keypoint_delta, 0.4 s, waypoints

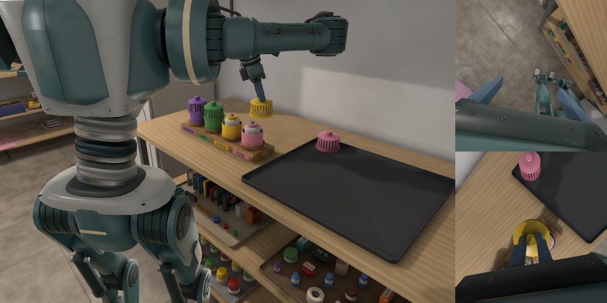R 109 304 1010, 29 96 3, 12 0 -99, 21. L -510 245 976, 0 100 0, 99 0 -17, 110. Base. Camera 502, -1 45 89, 100 2 0

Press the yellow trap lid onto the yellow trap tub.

R403494541504501481499501521 L500500500 B500500500
